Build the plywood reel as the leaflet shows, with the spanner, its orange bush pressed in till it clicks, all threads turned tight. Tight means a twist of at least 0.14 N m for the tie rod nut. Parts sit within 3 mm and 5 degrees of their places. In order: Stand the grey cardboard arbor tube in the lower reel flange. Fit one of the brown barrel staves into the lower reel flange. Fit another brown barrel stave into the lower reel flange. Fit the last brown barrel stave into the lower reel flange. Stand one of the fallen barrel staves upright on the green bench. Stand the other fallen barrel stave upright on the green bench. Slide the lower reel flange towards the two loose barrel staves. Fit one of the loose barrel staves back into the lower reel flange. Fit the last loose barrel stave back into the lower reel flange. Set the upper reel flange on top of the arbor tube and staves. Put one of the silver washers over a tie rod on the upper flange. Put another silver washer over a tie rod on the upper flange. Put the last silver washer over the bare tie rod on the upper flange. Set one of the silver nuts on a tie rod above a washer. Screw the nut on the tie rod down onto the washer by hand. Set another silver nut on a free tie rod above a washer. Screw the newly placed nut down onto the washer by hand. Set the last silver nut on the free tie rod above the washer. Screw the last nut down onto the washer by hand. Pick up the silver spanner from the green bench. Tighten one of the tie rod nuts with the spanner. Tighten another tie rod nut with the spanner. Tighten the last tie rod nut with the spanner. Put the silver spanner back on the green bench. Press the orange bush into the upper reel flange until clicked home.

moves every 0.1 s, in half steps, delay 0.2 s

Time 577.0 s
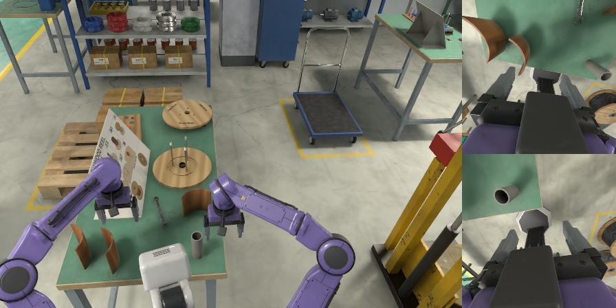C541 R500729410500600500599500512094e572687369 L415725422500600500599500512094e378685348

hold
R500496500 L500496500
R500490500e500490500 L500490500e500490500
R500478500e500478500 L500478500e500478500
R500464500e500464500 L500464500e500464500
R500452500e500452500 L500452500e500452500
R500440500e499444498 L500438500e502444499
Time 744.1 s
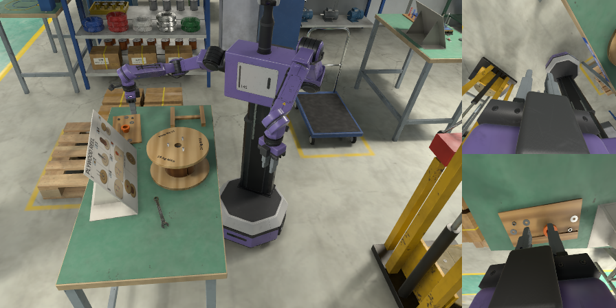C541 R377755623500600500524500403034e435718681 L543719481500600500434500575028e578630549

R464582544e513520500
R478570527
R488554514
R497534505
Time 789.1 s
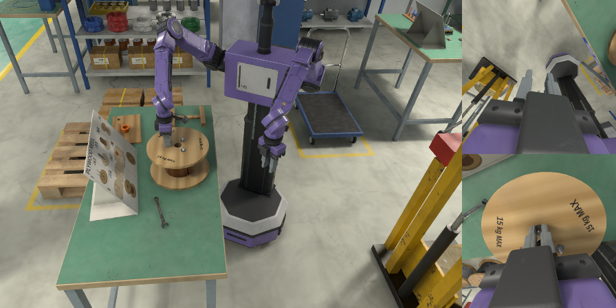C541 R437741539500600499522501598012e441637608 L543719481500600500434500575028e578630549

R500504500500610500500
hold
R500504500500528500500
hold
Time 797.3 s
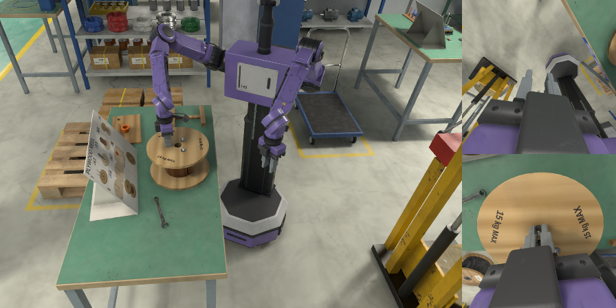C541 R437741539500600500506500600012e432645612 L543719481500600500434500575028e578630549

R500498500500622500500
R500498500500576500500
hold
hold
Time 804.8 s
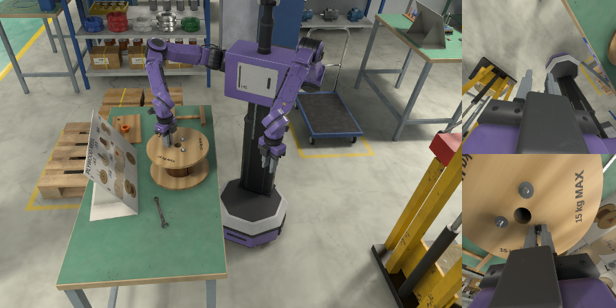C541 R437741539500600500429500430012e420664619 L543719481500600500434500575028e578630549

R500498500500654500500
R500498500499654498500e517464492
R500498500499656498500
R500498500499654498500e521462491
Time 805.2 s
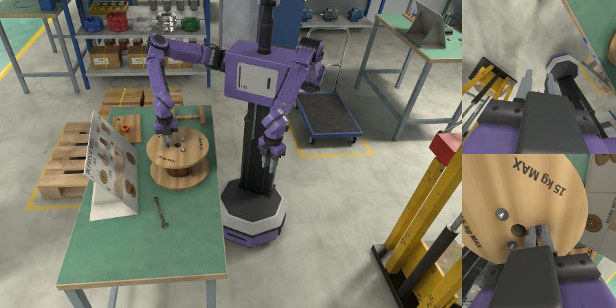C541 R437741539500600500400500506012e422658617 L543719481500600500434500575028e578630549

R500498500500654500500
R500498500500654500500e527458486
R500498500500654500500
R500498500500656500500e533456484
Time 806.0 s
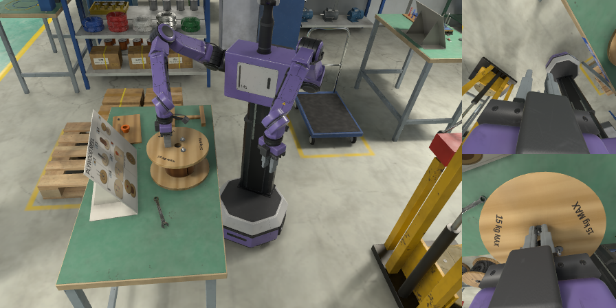C541 R437741539500600500516500599012e432645612 L543719481500600500434500575028e578630549

R500498500500600500500
hold
hold
hold
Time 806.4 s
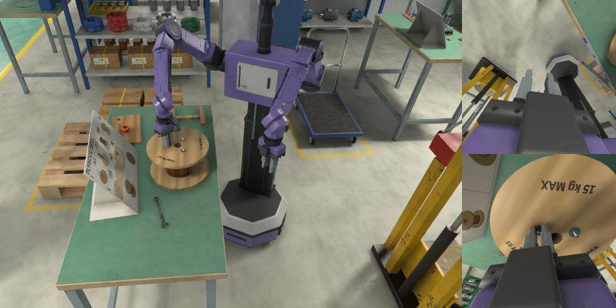C541 R437741539500600500569500573012e439639609 L543719481500600500434500575028e578630549

hold
hold
R500498500500500500510
R500498500500500500509
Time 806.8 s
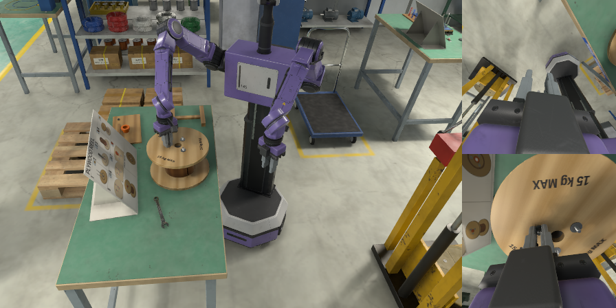C541 R437741539500600500572500569012e439639609 L543719481500600500434500575028e578630549

hold
hold
R501500502500486500500
R501500502500444500500
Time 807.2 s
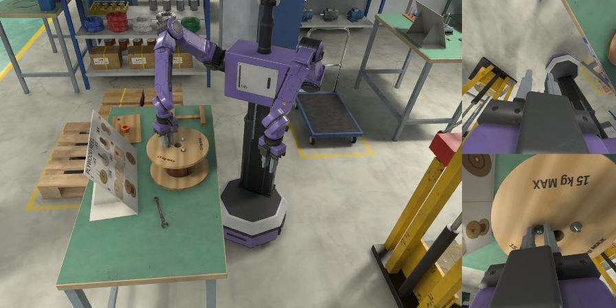C541 R437741539500600500572500569021e439639609 L543719481500600500434500575028e578630549

R501500502501400502500e468526518
R500500500500368503500
R498500501498354501500e451546526
R499500498500348500500
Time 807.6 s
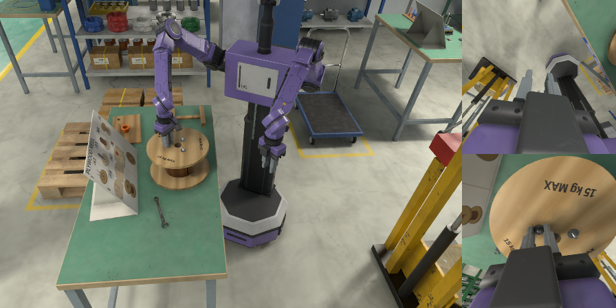C541 R437741539500600500539500592021e435642611 L543719481500600500434500575028e578630549

R500500500500346500500e455550523
R500498500500346500500
R500500500500346500500e462550520
R498500501501346502500
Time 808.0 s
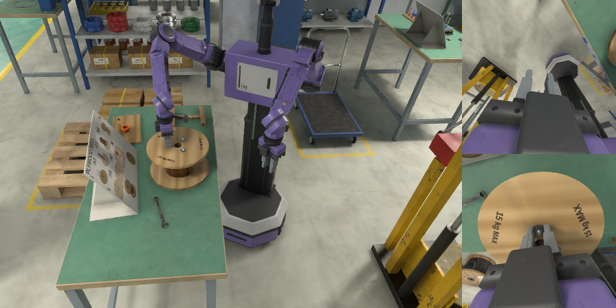C541 R437741539500600500449500586021e428649614 L543719481500600500434500575028e578630549

R498500501501346502500e471546515
R498500501500346500500
R500500500500346500500
R500500500498346501500e480540511
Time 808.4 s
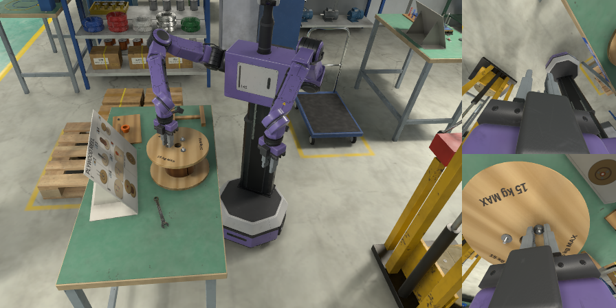C541 R437741539500600500402500519021e423656617 L543719481500600500434500575028e578630549

R500500500498346501500
R500500500498346501500e483540508
R500500500501346502500
R500500500501346502500
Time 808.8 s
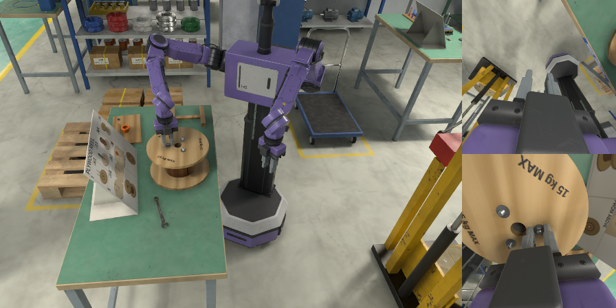C541 R437741539500600499420500440021e421662618 L543719481500600500434500575028e578630549

R500500500501346502500e488534507
R500500500500346500500
R500500500500346500500
R500500500500346500500
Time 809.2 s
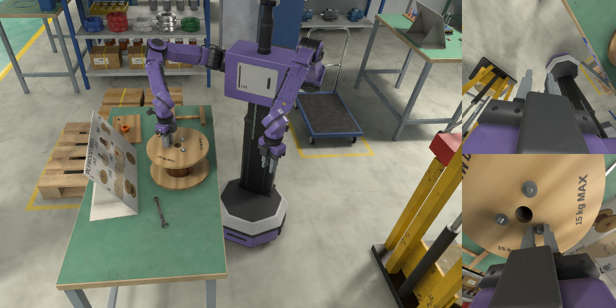C541 R437741539500600500481500402021e419667619 L543719481500600500434500575028e578630549

R500500500500346500500e492530506
R500500500500346500500
R500500500498346501500
R500500500498346501500
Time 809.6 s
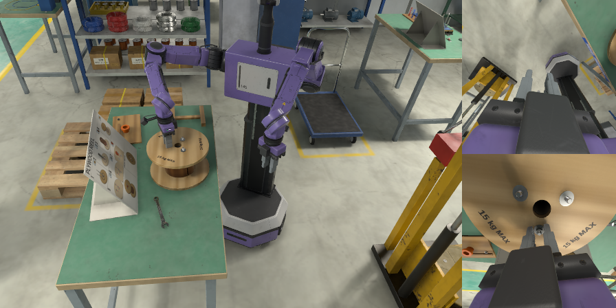C541 R437741539500600500568500426021e418672620 L543719481500600500434500575028e578630549

R500500500500346500500e495526504
R500500500500346500500
R500500500500346500500
R500500500500346500500e497522502
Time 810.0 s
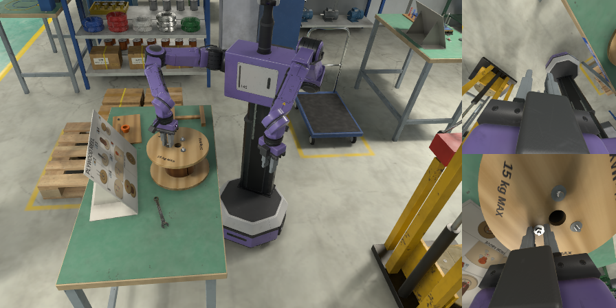C541 R437741539500600500600500491021e417675620 L543719481500600500434500575028e578630549

R500500500500358500500
R500500500500400500500
hold
R501502502
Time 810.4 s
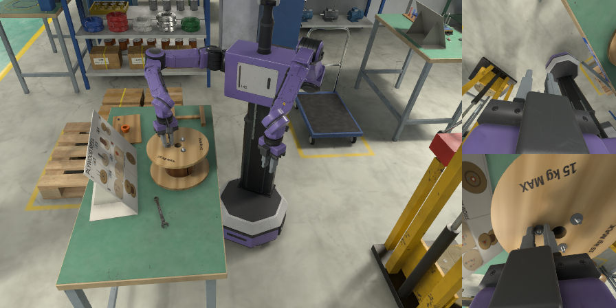C541 R437741539500600500576500565021e417678620 L543719481500600500434500575028e578630549

hold
hold
R500500500498500501497
hold
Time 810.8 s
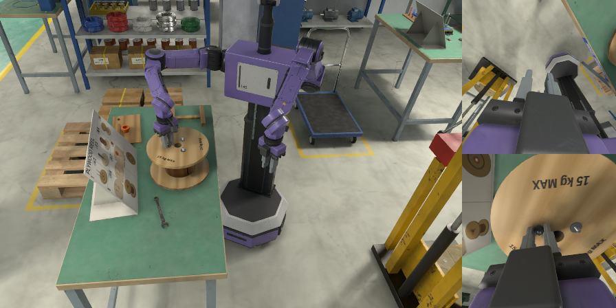C541 R437741539500600500572500569019e417679620 L543719481500600500434500575028e578630549

R500500500500500500497
hold
R500500500500500500497
hold
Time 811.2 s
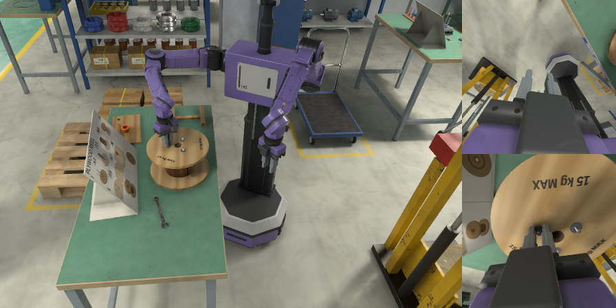C541 R437741539500600500572500569013e416679621 L543719481500600500434500575028e578630549

R500500500500500500497
hold
R500500500500514500500
R500500500500556500500e500498500
R500500500500600500500
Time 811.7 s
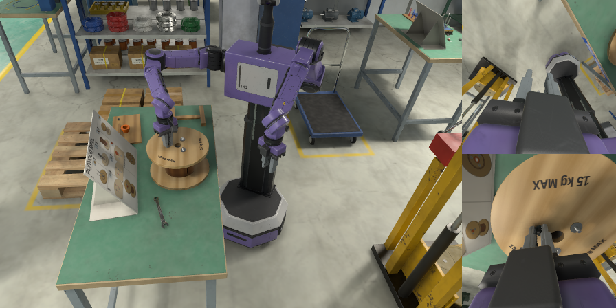C541 R437741539500600500573500568012e416679621 L543719481500600500434500575028e578630549

R500500500500632500500
R500500500500646500500e503480498
R500500500500652500500
R500498500500654500500
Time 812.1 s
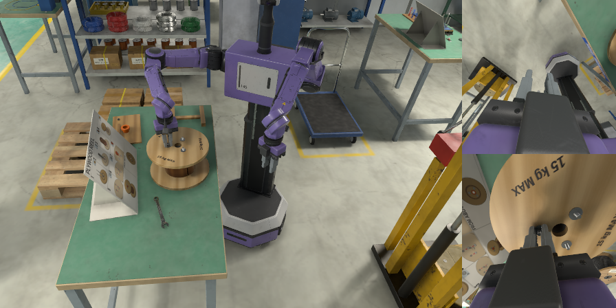C541 R437742539500600500600500505012e417676620 L543719481500600500434500575028e578630549

R500498500500654500500e505476496
R500498500500654500500
R500498500500654500500
R500498500500656500500e504478499
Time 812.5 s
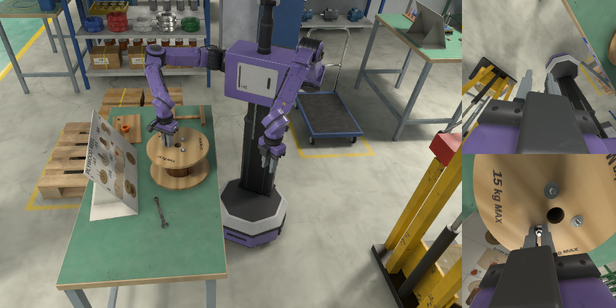C541 R437742539500600500578500437012e417673620 L543719481500600500434500575028e578630549

R500498500500656500500
R500498500500656500500
R500498500500654500500
R500498500500654500500e508474497
